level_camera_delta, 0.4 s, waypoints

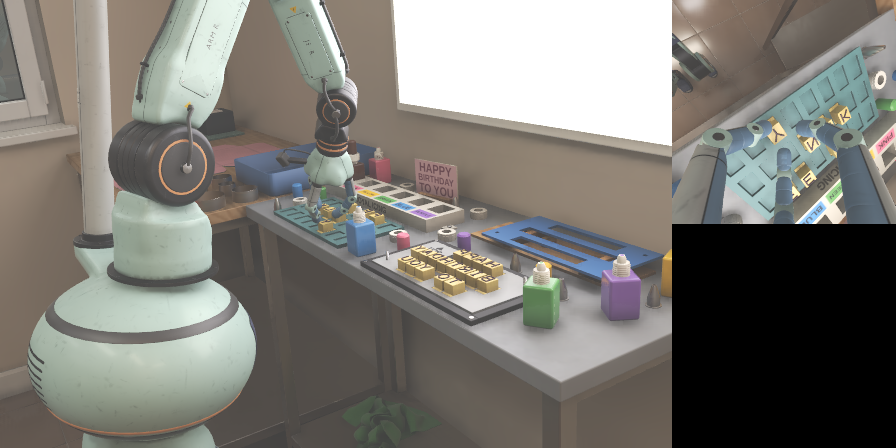R -64 422 1372, -19 91 36, 54 -21 82, 33, tips 0 -24 147, 21 12 146, -21 12 146. Base. Camera 471, -3 31 95, 100 9 0

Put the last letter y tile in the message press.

R500515500500500500499i500500500m500500500 B500500500
